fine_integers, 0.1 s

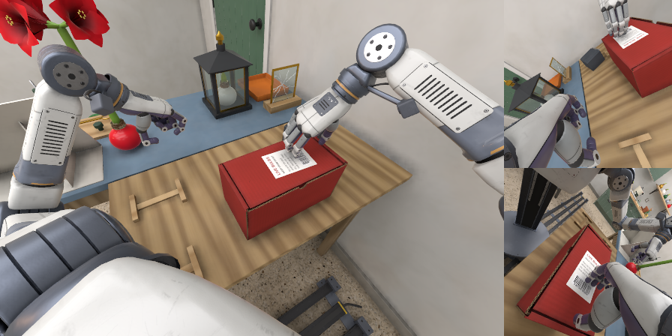R 504 113 966, 23 11 -97, -81 57 -13, 61, tips 15 9 124, 21 85 126, 4 85 125, -12 85 122, -27 88 109. L 344 441 959, 1 0 -100, -94 34 -1, 25, tips 16 -19 107, 17 -75 107, 6 -43 74, -10 -40 66, -21 -39 59. Base. Head 32 47. Camera 118 41 1286, 58 35 -74, 52 -85 0
50360,11253,96643,-13499,25502,-172,6150,1506,852,12444,2138,8458,12582,387,8545,12518,-1237,8534,12160,-2743,8787,10946,34427,44076,95866,-18021,25663,-59,2461,1622,-1946,10656,1680,-7471,10730,632,-4344,7372,-956,-4039,6590,-2147,-3935,5923,0,0,0,5501,8279

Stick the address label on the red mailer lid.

49415,11842,96544,-13494,25489,-213,6176,1524,794,12455,2137,8429,12498,391,8550,12513,-1234,8552,12161,-2732,8786,10947,34413,44090,95862,-18022,25663,-61,2463,1638,-1906,10631,1678,-7474,10725,633,-4344,7381,-963,-4039,6545,-2092,-3861,5880,-15,8,1,5481,8274
